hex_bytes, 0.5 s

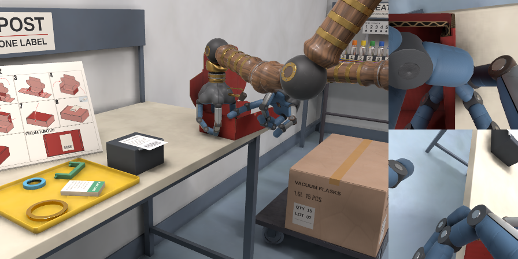R 204 342 1167, -66 54 -51, -61 1 79, 173, tips 0 -80 179, -25 0 112, 19 113 176, 17 0 147. L 76 400 1293, -1 100 1, 7 1 -100, 8, tips 0 13 171, 16 -5 169, 5 -15 169, -10 3 170. Base. Camera 1264, 0 29 96, 100 0 0

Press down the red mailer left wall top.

7E68058068157FB8211758008008008008008008788187F1800800800800800800800800800FFF800800800800800800800800800800800800800800800
